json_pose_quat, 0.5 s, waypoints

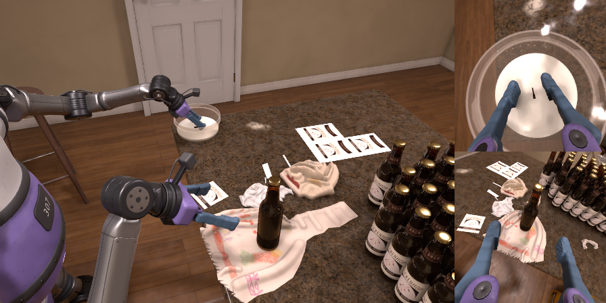R 556 -224 230, 80 21 -57, 25 -97 0, 100. L 652 383 39, 61 4 -79, 6 -100 0, 40. Camera 429 -708 770, 23 75 -62, 96 -30 0
{"right": {"position": [0.556, -0.224, 0.230], "rotation": [0.058, -0.879, -0.112, -0.461], "gripper": 0.100}, "left": {"position": [0.652, 0.383, 0.039], "rotation": [0.009, -0.946, -0.029, -0.324], "gripper": 0.040}}

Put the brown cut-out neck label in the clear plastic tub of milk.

{"right": {"rotation": [0.058, -0.879, -0.112, -0.460]}, "left": {"position": [0.586, 0.379, 0.156], "rotation": [0.011, -0.928, -0.029, -0.371]}}
